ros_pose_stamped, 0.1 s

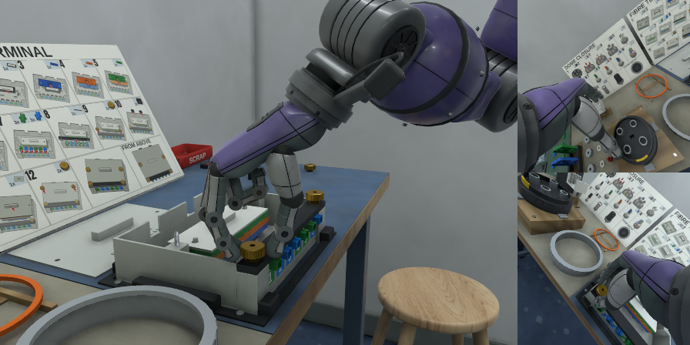R 334 37 68, 0 0 -100, 93 37 0, 23, tips 14 26 124, 24 65 125, 6 64 126, -10 43 56. L 411 353 255, 0 0 -100, -100 0 0, 96, tips 15 12 123, 21 -106 124, 4 -106 125, -13 -107 122. Base. Camera 156 400 245, 41 -88 -25, -91 -42 -1
right_pose: {position: {x: 0.3339, y: 0.0368, z: 0.0684}, orientation: {x: 0.563, y: 0.827, z: -0.001, w: 0.001}}
right_gripper: {position: 0.0230}
right_thumb: {thumb_x: 0.0142, thumb_y: 0.0262, thumb_z: 0.1243}
right_index: {index_x: 0.0236, index_y: 0.0648, index_z: 0.1252}
right_middle: {middle_x: 0.0058, middle_y: 0.0637, middle_z: 0.1258}
right_ring: {ring_x: -0.0104, ring_y: 0.0433, ring_z: 0.0558}
left_pose: {position: {x: 0.4113, y: 0.3528, z: 0.2548}, orientation: {x: -0.707, y: 0.707, z: 0.000, w: 0.000}}
left_gripper: {position: 0.0960}
left_thumb: {thumb_x: 0.0150, thumb_y: 0.0120, thumb_z: 0.1231}
left_index: {index_x: 0.0211, index_y: -0.1057, index_z: 0.1242}
left_middle: {middle_x: 0.0039, middle_y: -0.1062, middle_z: 0.1253}
left_ring: {ring_x: -0.0126, ring_y: -0.1069, ring_z: 0.1215}
base: {forward: 0.0000, left: 0.0000, turn_left: 0.000}

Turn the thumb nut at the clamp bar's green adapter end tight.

right_pose: {position: {x: 0.3342, y: 0.0372, z: 0.0689}, orientation: {x: 0.332, y: 0.943, z: -0.001, w: -0.001}}
right_gripper: {position: 0.0269}
right_thumb: {thumb_x: 0.0142, thumb_y: 0.0250, thumb_z: 0.1243}
right_index: {index_x: 0.0236, index_y: 0.0674, index_z: 0.1253}
right_middle: {middle_x: 0.0058, middle_y: 0.0675, middle_z: 0.1258}
right_ring: {ring_x: -0.0104, ring_y: 0.0418, ring_z: 0.0603}
left_pose: {position: {x: 0.4115, y: 0.3529, z: 0.2550}, orientation: {x: -0.707, y: 0.707, z: 0.001, w: 0.000}}
base: {forward: 0.0000, left: -0.0002, turn_left: 0.000}
